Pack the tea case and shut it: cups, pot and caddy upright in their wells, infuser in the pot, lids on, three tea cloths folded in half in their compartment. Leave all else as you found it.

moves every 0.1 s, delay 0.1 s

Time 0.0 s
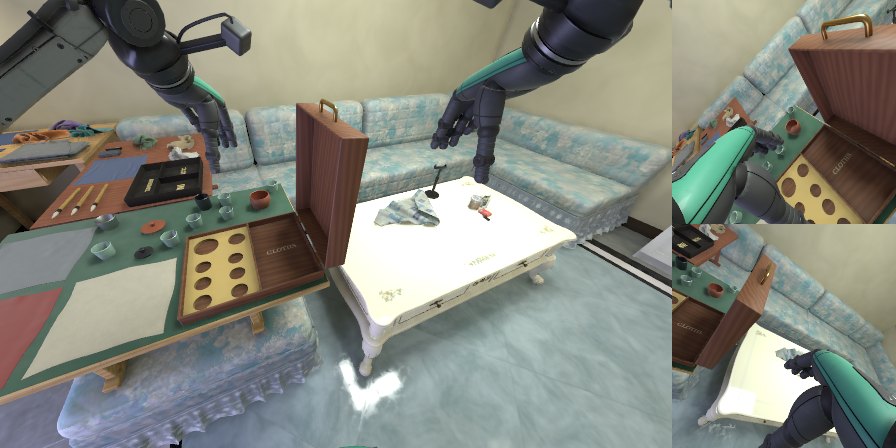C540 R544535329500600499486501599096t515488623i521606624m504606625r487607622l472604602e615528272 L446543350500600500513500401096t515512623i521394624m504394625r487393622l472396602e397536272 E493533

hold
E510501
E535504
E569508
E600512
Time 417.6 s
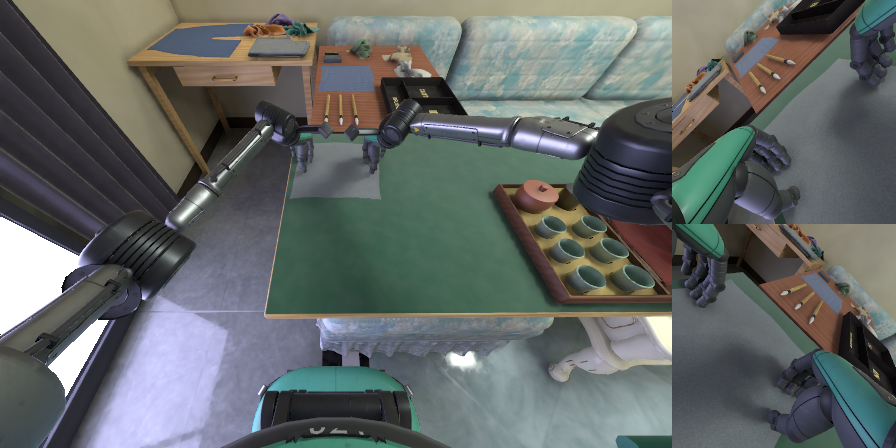C554 R522610382500600500482500598029t515525624i521569625m504569625r488569621l472572609e577536293 L475609385500600500483500401029t515475625i521431626m504431625r487430621l472429610e433569285 E500542

R500501498t500505500i500496500r500496500l500495500 L500501497t500494500i500506500m500506500r500505500l500506500
R500501497t500506499i500496500m500495500r500496500l500495500 L499501496t500495500i500507500m500506500r500505500l500506500
R500501496t500506499i500496500m500495500r500496500l500495500 L499501496t500495500i500507500m500505500r500505500l500506500
R501501496t501505500i500496500m500495500r500496500l500495500 L500501496t500495500i500509499m500506500r500505500l500506500
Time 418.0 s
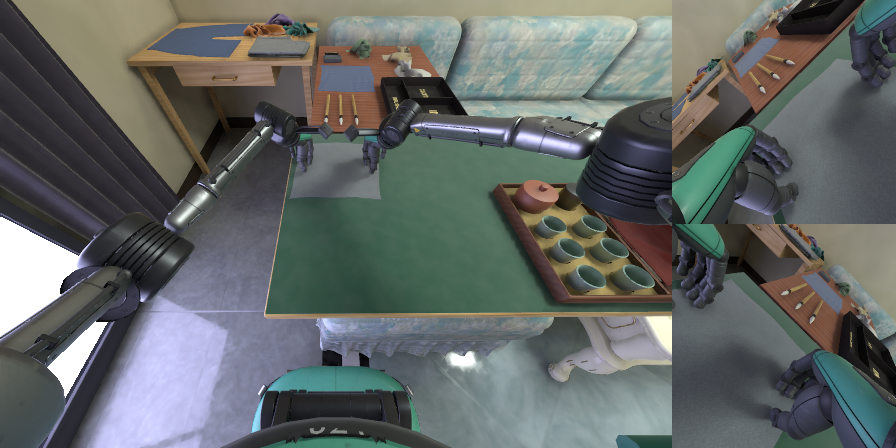C554 R522610381500600500482500598020t514529625i521564625m504563625r488565621l472566609e577535293 L475609384500600500483501401019t515469625i521435626m504437626r487436621l472435610e432570284 E500542

R501501497t501504500i500496500m500495500r500496500l501495500 L500502496t500495500i500510499m500506500r500505500l500506499
R500501497t501504500i500496500m500495500r500496500l501495500 L500502496t500495500i500509499m500506500r500505500l500506499
R500501497t501504500i500496500m500495500r500496500l500495500 L499501496t500495500i500504499m500506500r500505500l500506500
R500501498t501504500i500496500m500495500r500496500l500495500 Lt500495500m500506500r500505500l500505500
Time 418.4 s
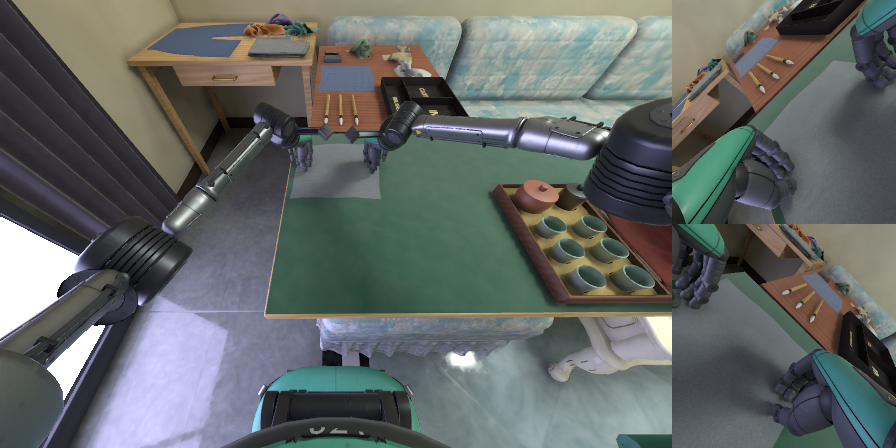C554 R522610380500600500482500598009t514534624i521559625m504557625r488560621l473559609e579535292 L475609382500600501483501401006t515464625i522442627m504444626r487442622l472443609e431570283 E500542

Rt501504500i500495500m500495500r500496500l500495500 Lt500494500m500506500r500505500l500505500
R500501499499500500500t501505500i500495500m500494500r500496500l500495500 Lt500494499m500504499r500505500l501505500
Rt501505500i500495500m500493499r500496500l500495500 Lt500494500m500501499r500505500
Rt500505500i500495500m500499499r500496500l500496500 Lt500497500i499501500m500502499r500505500
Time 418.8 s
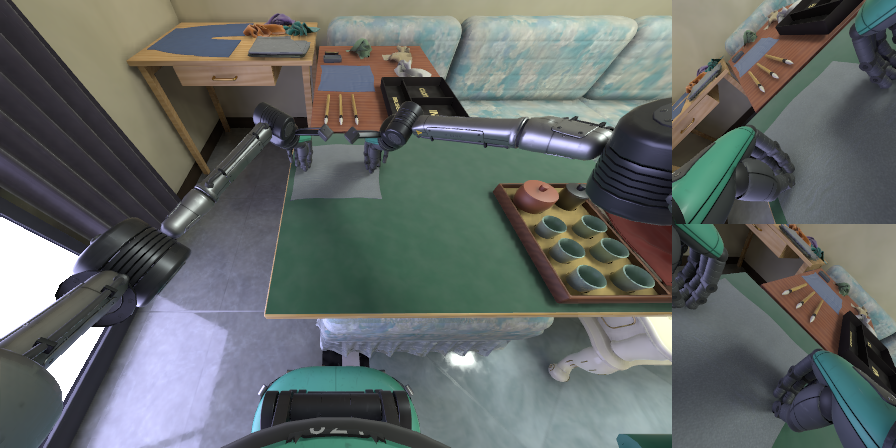C554 R522610379500600500482500598000t515538624i521554625m504553626r488555621l472553609e579535292 L475609382500600500483500401000t515457625i521444626m504449626r487448622l472449609e431571283 E500542

Rt500505500i500495499r500496500 L500501499t501493497i499505498m500504498
Rt500506500i500495499r500495500 Lt501485494i499511497m501508498
Lt502482492i499512496m501509497
Rt501507497i499494498m500497499 Lt502483493
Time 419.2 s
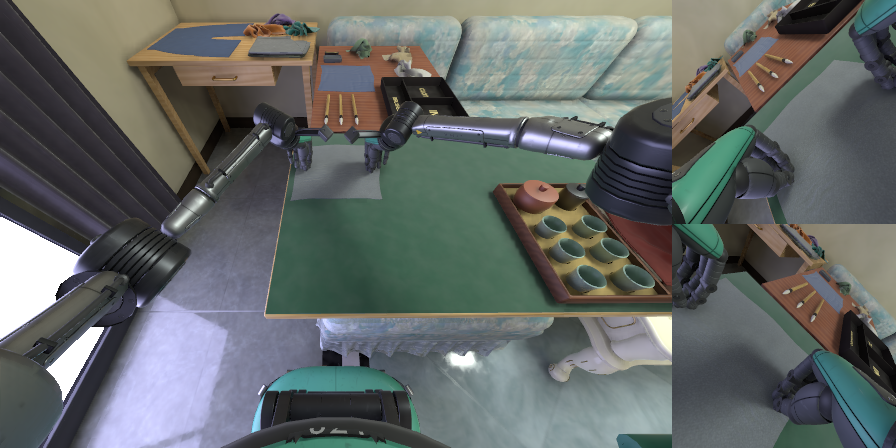C554 R522610379500600500482500598000t515542625i522552626m504552625r488550622l472549609e579535292 L475609382500600500483500401000t515454624i521445626m504451625r487453622l473451609e431571283 E500542

Rt502515494i498490496m500493498
Rt502521492i498487495m501492498
Rm501494498 Lm501506497
hold
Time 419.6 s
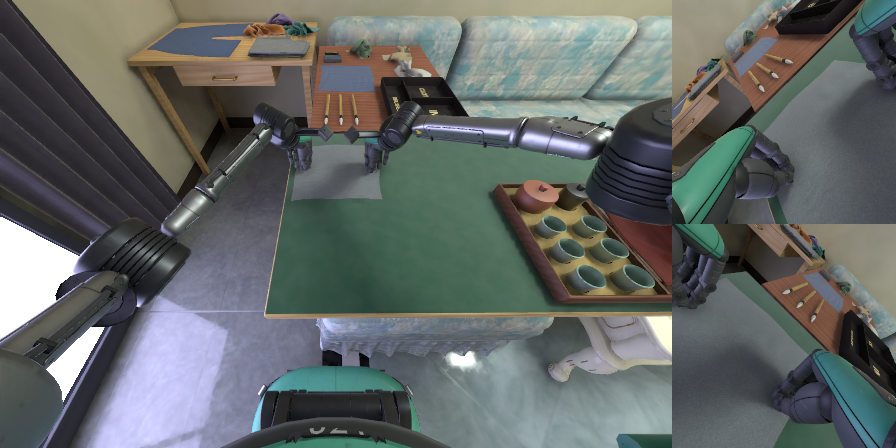C554 R522610379500600500482500598000t514543625i521551626m504549625r488547621l472549609e579535292 L475609382500600500483500401000t515454624i521446626m504452626r487453622l473451609e431571283 E500542

hold
hold
hold
hold
L500501500
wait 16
R500500501 L500500500
R500498501 L500498500
R500496501 L500496500
R500495500 L500494500
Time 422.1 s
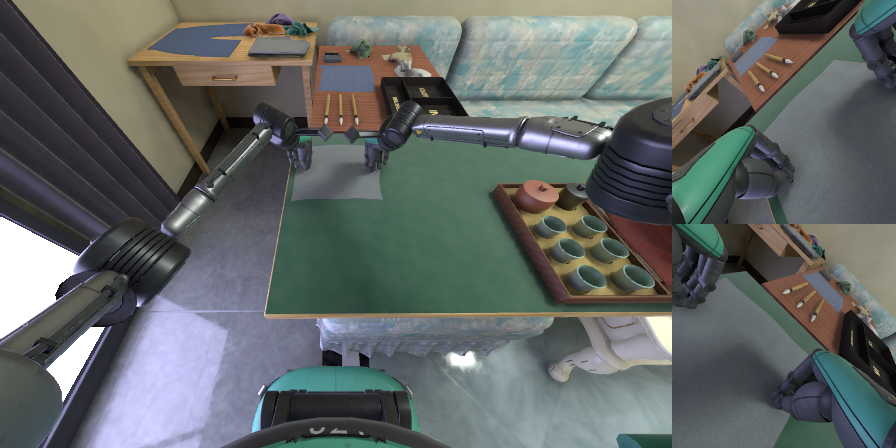C554 R522610379500600499482501598000t514544625i522550626m504548625r488547621l472549609e579535292 L475609381500600500483500401000t515454624i521446626m504452626r487453622l473451609e431571283 E500542

R500494499 L500493500
R500493499 L500493500
R500492500t501500500i500498499m500502500r500502500 L500493500e497495502
R500492500t501499500i499500500r500504500l500504500 L500492500t500498499i500504499m500498499r500496500l500496500
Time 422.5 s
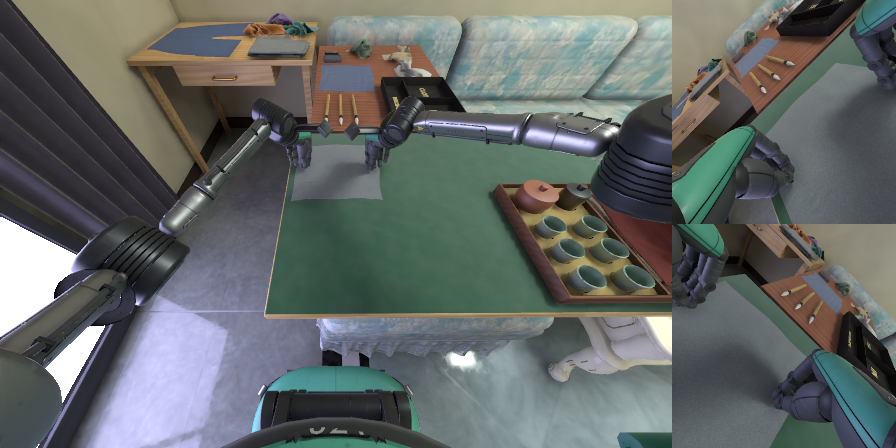C554 R522608379500600500482500598000t514544625i522550626m504548625r488547621l472549609e580534292 L475607381500600500483500401000t515454624i521446626m504453626r487453622l473451609e431570283 E500542

R500491500 L500491500t500502500i501502500m500497500
R500491500l500503500 L500491499t500502499
R500490500t501503499 L500490500t500499499i500503499
R500490500i500498499 L500490500
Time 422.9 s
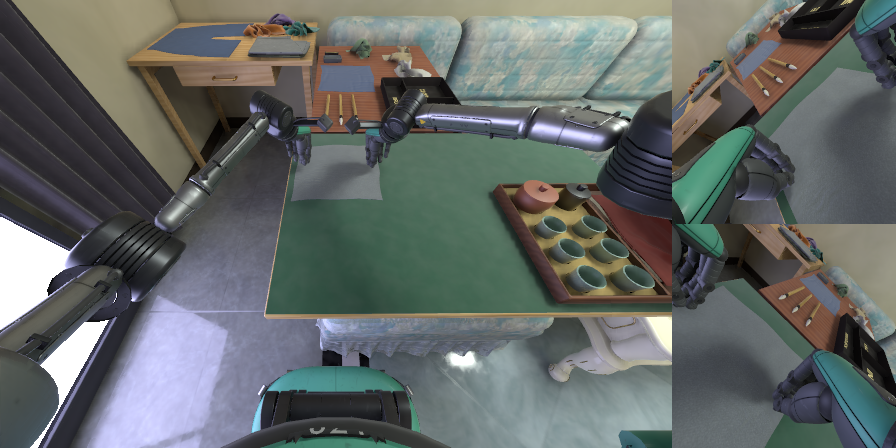C554 R522604379500600500482500598000t514541625i521552626m504550625r488551621l472553609e580532292 L475603381500600500483500401000t515456624i522446626m504450625r487450622l473448609e430569284 E500542

R500491500t501503499 L500491500t500496499i499503499m500501500
R500492499 L500493499m500501499
R500495499 L500495500i500503499
R500498500 L500498500t500497499
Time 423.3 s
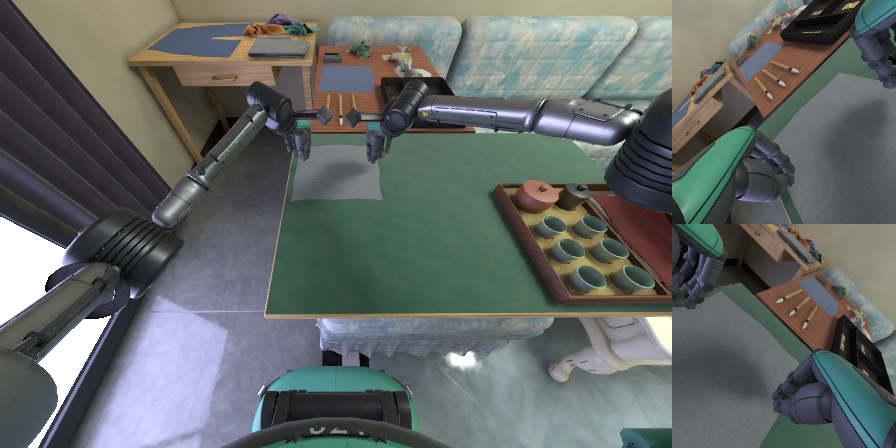C554 R523601379500600500482500598000t514541625i521550625m504550625r488551621l472553609e581530292 L475600381500600500483500401000t515456624i521446626m504450625r487449622l473448609e429567285 E500542

Rm500499500
hold
Rt501503499i501501500
hold
hold
Rt501502499i500502500
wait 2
Rt501504499
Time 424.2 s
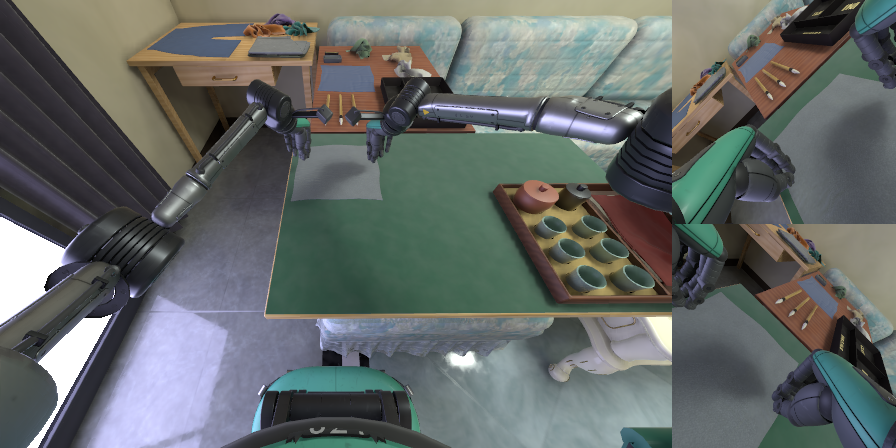C554 R523600379500600500482500598000t514540625i521549625m504550625r488551621l472553609e581530292 L475599382500600500483500401000t515456624i522446626m504450625r487449622l473448609e429567285 E500542

hold
hold
hold
hold
hold
hold
Li500502499
hold
hold
hold
Rt500503499
hold
hold
hold
Li499503499
Rt501503499
hold
hold
hold
Rt501504499
hold
hold
hold
hold
hold
hold
hold
hold
hold
hold
hold
hold
Ri501502500
hold
Rt500503499
hold
hold
hold
hold
Li500502499
hold
Rt501503499
hold
Ri500502500
hold
Rt501504499
hold
hold
hold
hold
hold
Li500503499
Rt500503499
hold
Li499503499
hold
Rt501504499
hold
hold
hold
hold
hold
hold
hold
hold
hold
hold
Rt501503499
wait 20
R500501500501500500500 L500501500501500500500
R500504500502500500500t500497500i501511503m500506501r499506501l499506501 L500503499t499504500i500497501m500494501r500494501l498494501
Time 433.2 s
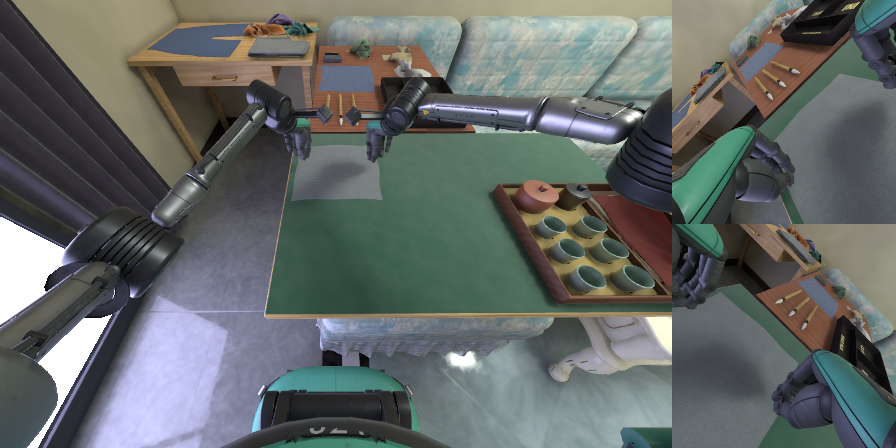C554 R522600379500600500482500598000t514540624i522549625m504550625r488551621l472553609e581530292 L475599382500600500483500401000t515456624i521446626m504450625r487449622l473448609e429567285 E500542

R500506500t500482501i502525503m500516501r499520502l497516502 L500506499501500500500t499521502i501482502m500480503r500484502l498481502
R500506501t500469500i501535501m500532500r500531500l499528501 L500507500t499533501i501474501m499468502r499473501l499471501
R499507501t501471499i499527499m500526499r501524499l501526499 L500508500t500532499i500474499m500477499r500472499l500476500
R499507501i499517497m500516499r501513499 L500507500t500519498i499483498m500485498r501481498l500486499
